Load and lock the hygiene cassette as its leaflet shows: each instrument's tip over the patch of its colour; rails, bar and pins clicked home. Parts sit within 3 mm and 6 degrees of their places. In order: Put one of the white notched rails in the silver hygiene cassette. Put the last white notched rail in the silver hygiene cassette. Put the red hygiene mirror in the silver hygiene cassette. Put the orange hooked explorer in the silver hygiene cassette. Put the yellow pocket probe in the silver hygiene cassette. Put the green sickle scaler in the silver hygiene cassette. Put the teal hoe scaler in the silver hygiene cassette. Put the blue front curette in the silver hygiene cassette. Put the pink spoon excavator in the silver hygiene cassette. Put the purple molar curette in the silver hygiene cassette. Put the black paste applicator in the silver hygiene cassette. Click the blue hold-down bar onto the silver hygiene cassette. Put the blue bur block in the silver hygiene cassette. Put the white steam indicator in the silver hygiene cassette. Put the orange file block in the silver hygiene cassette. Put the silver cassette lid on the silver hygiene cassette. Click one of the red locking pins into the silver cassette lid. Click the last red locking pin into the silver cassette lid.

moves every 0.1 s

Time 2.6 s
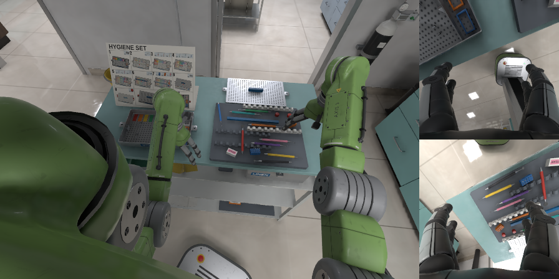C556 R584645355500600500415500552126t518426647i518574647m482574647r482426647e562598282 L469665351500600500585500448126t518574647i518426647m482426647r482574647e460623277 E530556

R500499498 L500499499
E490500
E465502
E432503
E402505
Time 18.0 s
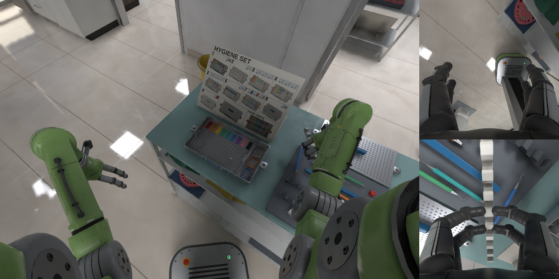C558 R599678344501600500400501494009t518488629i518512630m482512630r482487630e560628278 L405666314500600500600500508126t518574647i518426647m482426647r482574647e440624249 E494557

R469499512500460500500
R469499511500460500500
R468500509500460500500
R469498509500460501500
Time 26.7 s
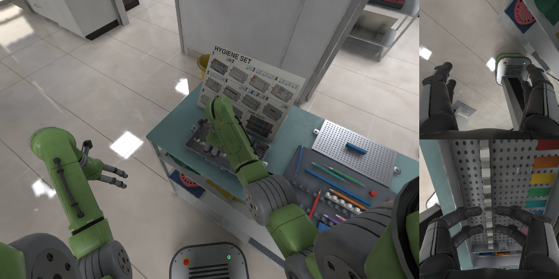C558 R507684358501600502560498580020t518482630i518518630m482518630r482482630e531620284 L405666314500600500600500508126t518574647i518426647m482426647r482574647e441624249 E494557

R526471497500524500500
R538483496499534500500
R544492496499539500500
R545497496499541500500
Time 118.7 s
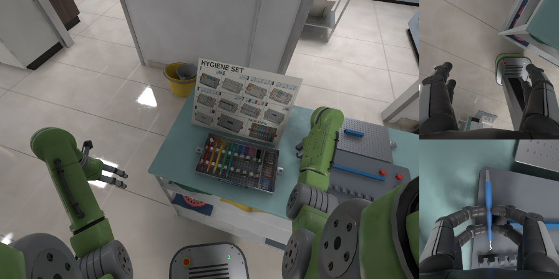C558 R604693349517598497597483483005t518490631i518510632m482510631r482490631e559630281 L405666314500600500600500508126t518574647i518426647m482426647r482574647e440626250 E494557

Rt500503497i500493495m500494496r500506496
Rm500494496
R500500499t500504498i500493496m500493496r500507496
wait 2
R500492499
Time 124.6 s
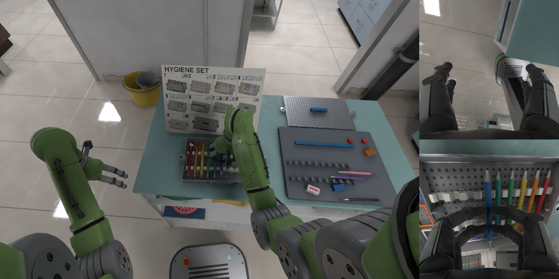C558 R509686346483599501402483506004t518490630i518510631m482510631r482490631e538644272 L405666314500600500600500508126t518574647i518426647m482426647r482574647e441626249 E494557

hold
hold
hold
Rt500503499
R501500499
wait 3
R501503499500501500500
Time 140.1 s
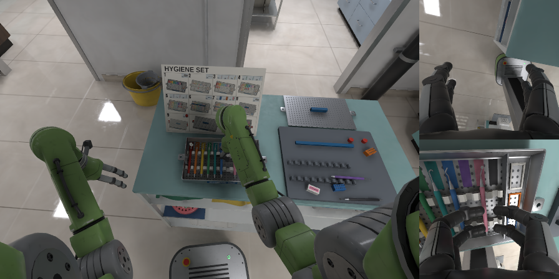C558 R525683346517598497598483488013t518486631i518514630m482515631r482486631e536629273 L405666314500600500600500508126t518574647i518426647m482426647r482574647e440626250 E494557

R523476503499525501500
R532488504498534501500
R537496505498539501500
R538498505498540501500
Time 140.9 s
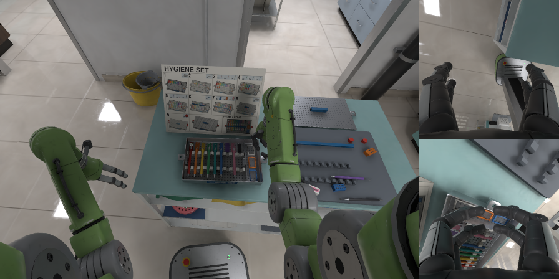C558 R553678349499598483537484408013t518486631i518514630m482515631r482486631e546626283 L405666314500600500600500508126t518574647i518426647m482426647r482574647e440626250 E494557

R536499503500540501500e517500508
R536499503500539501500e518500506
R536500502500539502500e518505504 Le500500501
R537499501501539502500
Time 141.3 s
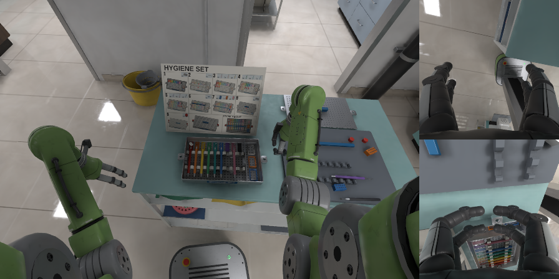C558 R568676350487598486481484403013t518486631i518514630m482515631r482486631e553625285 L405664314500600500600500508126t518574647i518426647m482426647r482574647e440625250 E494557

R536499498501539501500
R535499497501539501500
R534500495502540501500
R534500493502540500500
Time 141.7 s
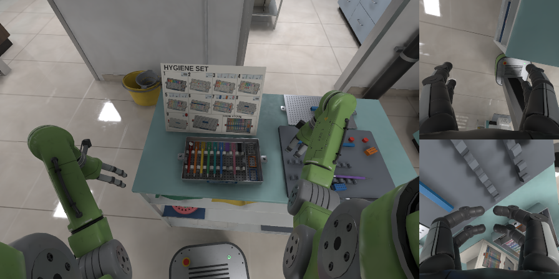C558 R581676349481598496436484424013t518486631i518514630m482515631r482486631e560629283 L405664314500600500600500508126t518574647i518426647m482426647r482574647e440624250 E494557

R534499491502539500500
R533499489502539500500
R532499488502539500500
R532500486502540500500
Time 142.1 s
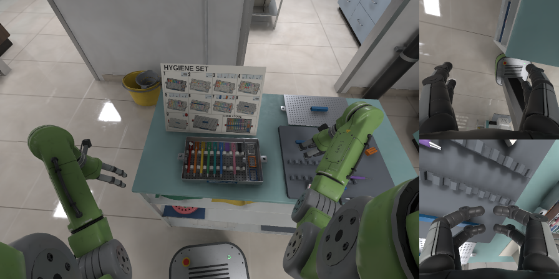C558 R595676345482598510405486471013t518486631i518514630m482515631r482486631e563634278 L405664314500600500600500508126t518574647i518426647m482426647r482574647e440624250 E494557

R532500485502540500500
R531499484502539499500
R531499484502540499500
R531500484502540499500
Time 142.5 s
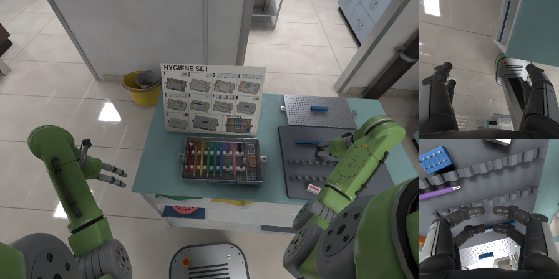C558 R609676339491597521405486528013t518486631i518514630m482515631r482486631e564638272 L405664314500600500600500508126t518574647i518426647m482426647r482574647e440624250 E494557

R531500485501540498500
R531499485501540498500
R531499485501539498500
R531499485501539498500
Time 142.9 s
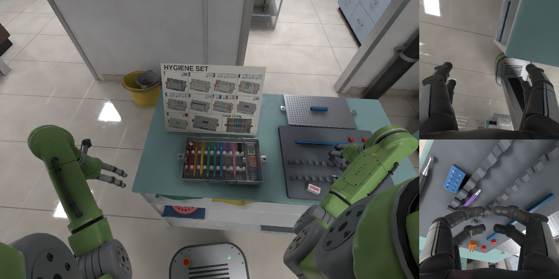C558 R624677332508597523441487579013t518486631i518514630m482515631r482486631e565640269 L405664314500600500600500508126t518574647i518426647m482426647r482574647e440624250 E494557

R532499485501540497500
R531500485500539497500
R528501486500536498500
R524502489500531498500
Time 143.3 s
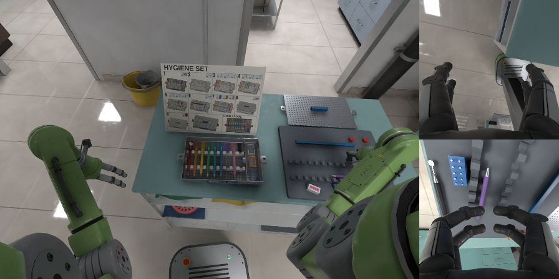C558 R636677327520597516484487598013t518486631i518514630m482515631r482486631e567640270 L405664314500600500600500508126t518574647i518426647m482426647r482574647e440624250 E494557

R518507491500524498500
R512510494500516498500
R505509496500508499500
R501506498
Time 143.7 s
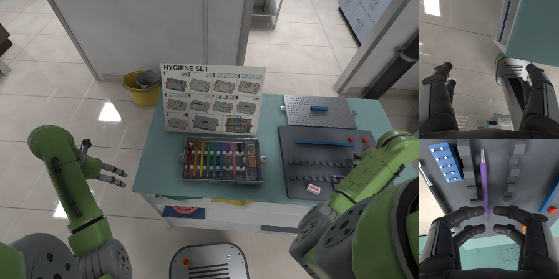C558 R642681324525596510510488599013t518486631i518514630m482515631r482486631e569640270 L405664314500600500600500508126t518574647i518426647m482426647r482574647e440624250 E494557

R499504499
R499502499
R499501499
hold
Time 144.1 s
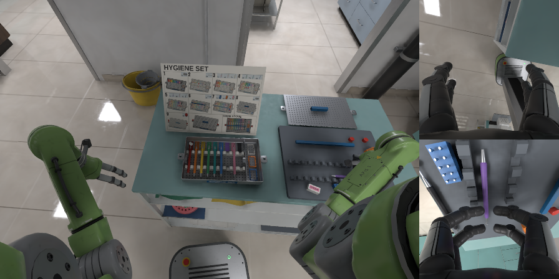C558 R642682324525596510509488599013t518486631i518514630m482515631r482486631e568640270 L405664314500600500600500508126t518574647i518426647m482426647r482574647e440624250 E494557

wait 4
R499498499
hold
hold
R499499499
hold
hold
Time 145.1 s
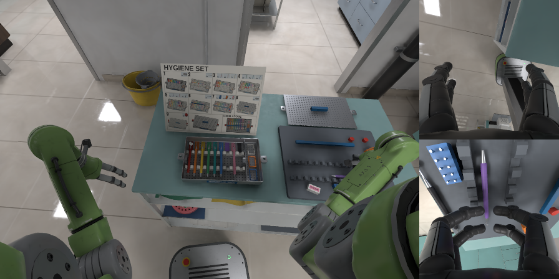C558 R642682324525596510509488599013t518486631i518514630m482515631r482486631e568640270 L405664314500600500600500508126t518574647i518426647m482426647r482574647e440624250 E494557

R503501498
R507503497
R511506496
R513509495499500500500
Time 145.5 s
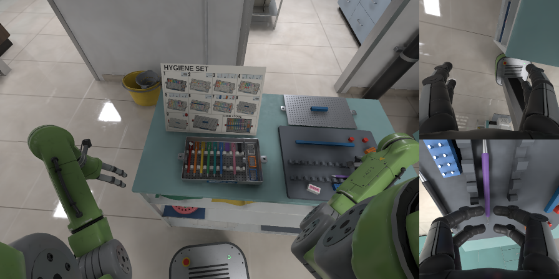C558 R645684323525596510509488599013t518486631i518514630m482515631r482486631e570640270 L405664314500600500600500508126t518574647i518426647m482426647r482574647e440624250 E494557

R510511496
R505512498
R500511499
R499507499
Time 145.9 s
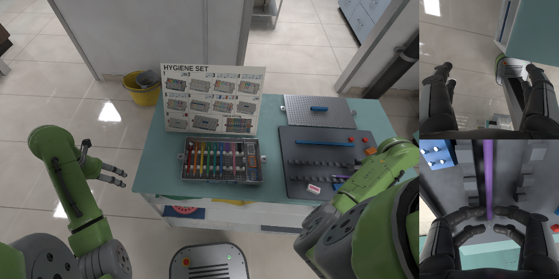C558 R647689323525596509509489599013t518486631i518514630m482515631r482486631e571639271 L405664314500600500600500508126t518574647i518426647m482426647r482574647e440624250 E494557

hold
hold
hold
Rt500505500i500495500m500494499r500506499
hold
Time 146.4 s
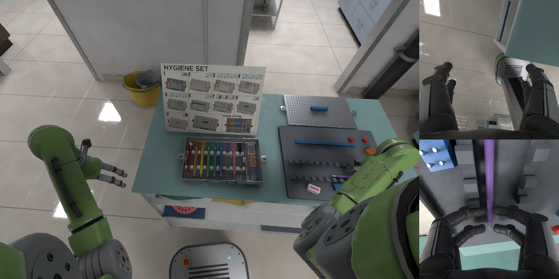C558 R647690322525596509509488599011t518487631i518514630m482514631r482487631e571640270 L405664314500600500600500508126t518574647i518426647m482426647r482574647e440624250 E494557

Ri500495500r500505500
Rt500504500i500495500m500495500r500505500
Rt500499500i500500499m500496500r500505500
R500500499i500500499m500495500
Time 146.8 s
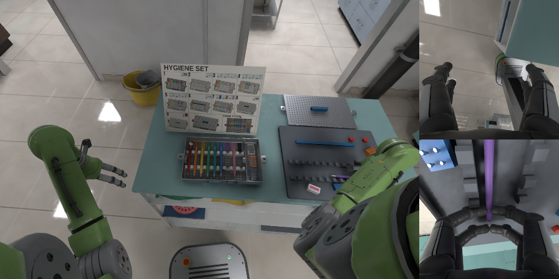C558 R647689322525596509509488599004t518490631i518511632m482507631r482493631e571640270 L405664314500600500600500508126t518574647i518426647m482426647r482574647e440625250 E494557

Rt500502498i500495497m500498498r500502498
Rt500505497i500492496m500495496r500506496
Rt500507496i500489494m500492494r500509493
hold
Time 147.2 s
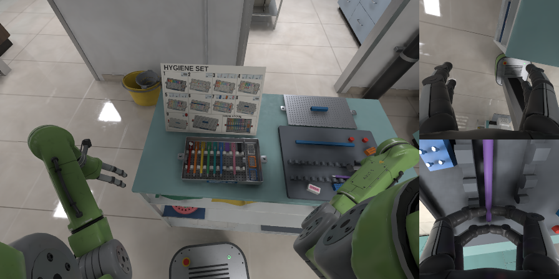C558 R647690322525596509509488599005t518490631i518510630m482506629r482495630e571640270 L405664314500600500600500508126t518574647i518426647m482426647r482574647e440624250 E494557

Ri500489494m500492495r500508495
hold
hold
R499491499
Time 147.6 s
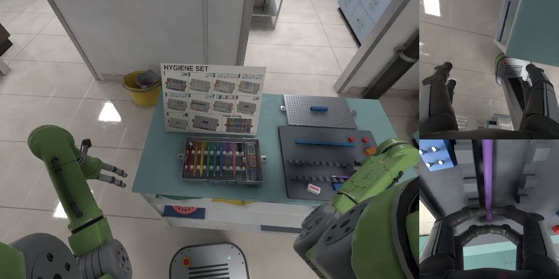C558 R647690322525596509509489599004t518489631i518510630m482506629r482495629e571640270 L405664314500600500600500508126t518574647i518426647m482426647r482574647e440624250 E494557

R498482499
R492472502500498500500
R483468506500494500500
R466474513499488500500
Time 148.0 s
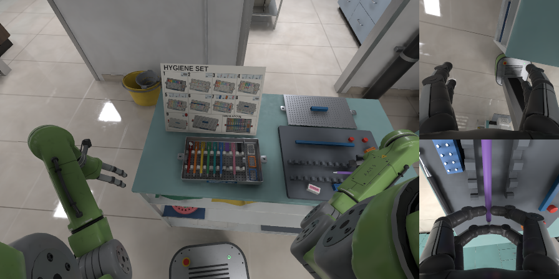C558 R642678324525596511503488599004t518489631i518510630m482506629r482495629e570639271 L405664314500600500600500508126t518574647i518426647m482426647r482574647e440624250 E494557

R451485520498482500500
R443494523498479500500
R441498523498479501500
R440499523498478501500
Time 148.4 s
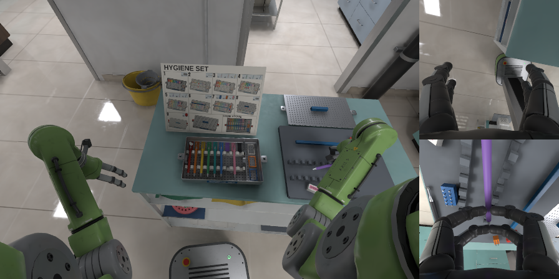C558 R619676335521597514475491596004t518489631i518510630m482506629r482495629e561641270 L405664314500600500600500508126t518574647i518426647m482426647r482574647e440624250 E494557

R442500523499478500500
R441500522499478500500
R440500520499478500500
R440499518499478500500
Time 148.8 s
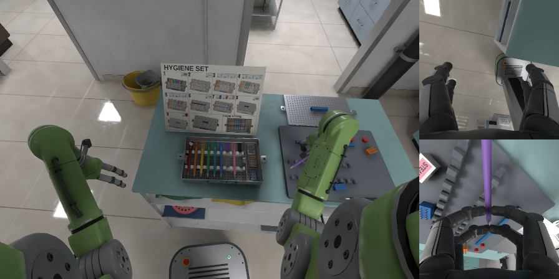C558 R598676343518597518449493586004t518489631i518510630m482506629r482495629e553642268 L405664314500600500600500508126t518574647i518426647m482426647r482574647e440624250 E494557

R439500516499478500500
R439500514499478500500
R438500511499478500500
R438499509499478500500
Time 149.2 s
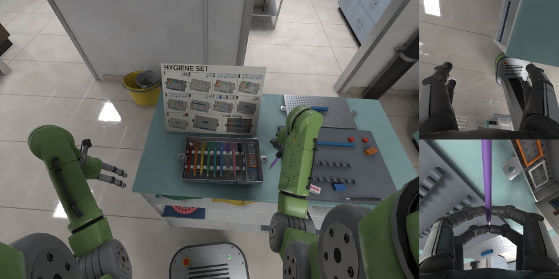C558 R569676351512597521422496563004t518489631i518510630m482506629r482495629e548643267 L405664314500600500600500508126t518574647i518426647m482426647r482574647e440624250 E494557

R438499507499478500500
R437500504499478500500
R437500502500479499500
R438500501500479499500
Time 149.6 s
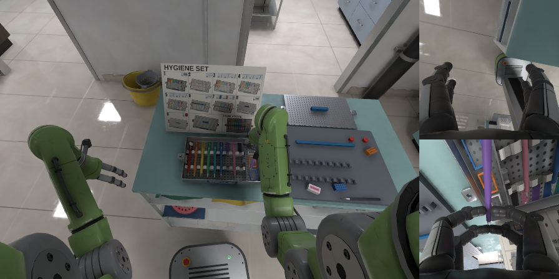C558 R543676353508597523407499536004t518489631i518510630m482506629r482495629e543643267 L405664314500600500600500508126t518574647i518426647m482426647r482574647e440624250 E494557

R438500501500479500500
R443502501499480500500
R452504501499483500500
R466508501500488500500
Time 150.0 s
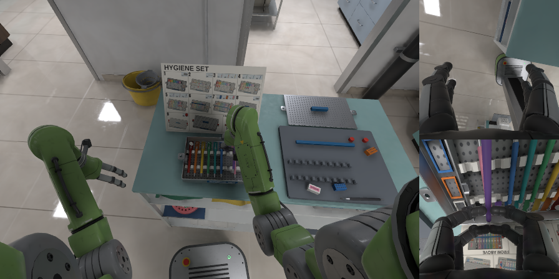C558 R521677355503597523401501511004t518489631i518510630m482506629r482495629e538642269 L405664314500600500600500508126t518574647i518426647m482426647r482574647e441624250 E494557

R479512500500492501500
R490511499500496501500
R497508499
R500505499
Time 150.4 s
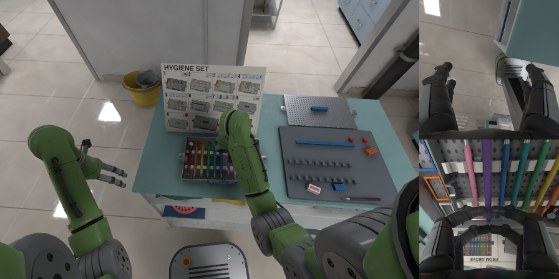C558 R517682355502597523400500506004t518489631i518510630m482506629r482495629e537642269 L405664314500600500600500508126t518574647i518426647m482426647r482574647e440624250 E494557

R501503499
hold
hold
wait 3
R502500499
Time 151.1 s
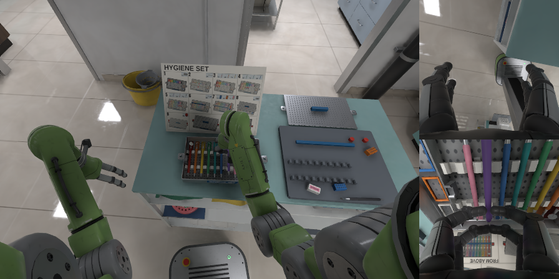C558 R517682355501597523400500506004t518489631i518510630m482506629r482495629e537643269 L405664314500600500600500508126t518574647i518426647m482426647r482574647e440624250 E494557

hold
hold
hold
R500503500
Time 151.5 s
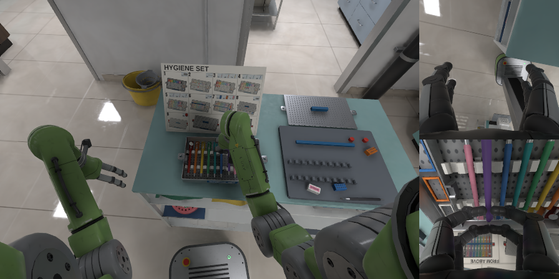C558 R517683355501597523400500506004t518489631i518510630m482506629r482495629e538643269 L405664314500600500600500508126t518574647i518426647m482426647r482574647e440624250 E494557

R500508501500499500500
R500513501
R500515500
R500513499
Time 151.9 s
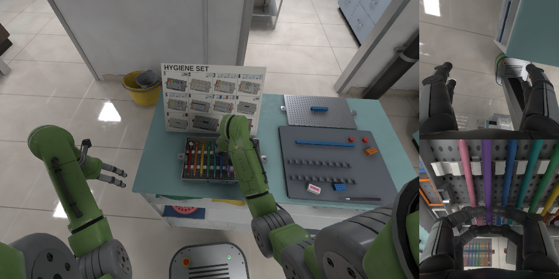C558 R517689356501597523400500505004t518489631i518510630m482506629r482495629e538643269 L405664314500600500600500508126t518574647i518426647m482426647r482574647e440624250 E494557

R500508499t500506496i500492496m500494496r500506496
R501504499t500502499i500497499m500498499r500502499
Rt500499500i500501500m500501500r500499500
Rt500498500
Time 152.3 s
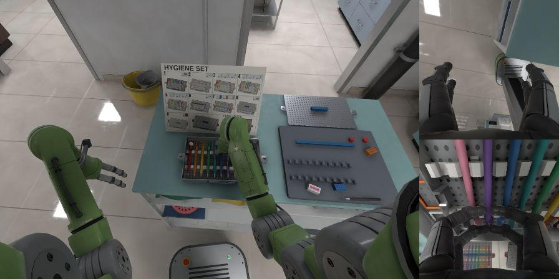C558 R517690356501597523400500505005t518489631i518510631m482507630r482493630e538644268 L405664314500600500600500508126t518574647i518426647m482426647r482574647e440624250 E494557

Rt500497500i500502500m500502500r500498500
Rt500497500i500503500m500502500r500498500
Rt500497500i500504500m500505500r500494500
Rt500499500m500505501r500494501
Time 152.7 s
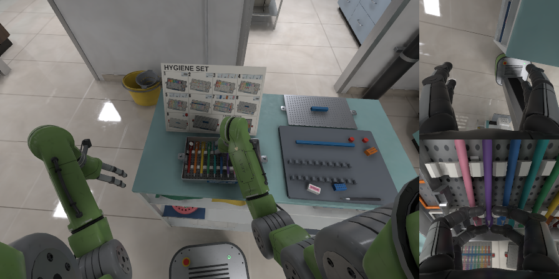C558 R517690356501597523400500505012t518485631i518513631m482511630r482490630e538644268 L405664314500600500600500508126t518574647i518426647m482426647r482574647e440624250 E494557

hold
hold
Rm500501500
Rm500501500r500499500
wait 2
R500496499
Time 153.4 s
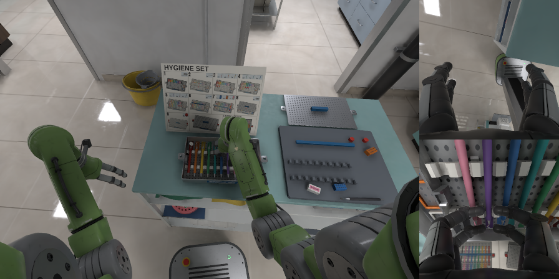C558 R517690356501597523400500505013t518486631i518515631m482514630r482486631e538644268 L405664314500600500600500508126t518574647i518426647m482426647r482574647e440624250 E494557

R500492499
R501487499
R503482499500501500500
R510474499499503500500
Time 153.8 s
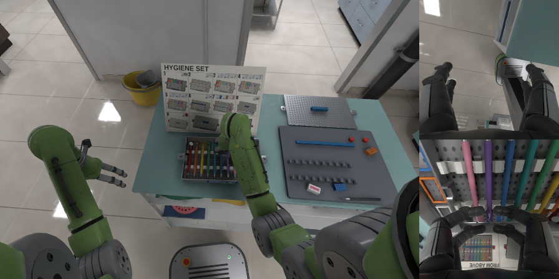C558 R517685355501597524400500506013t518486631i518515631m482514630r482486631e538643269 L405664314500600500600500508126t518574647i518426647m482426647r482574647e440624250 E494557

R522470498499507500500
R540477497498513500500
R556489496497518500500
R563496495496520501500
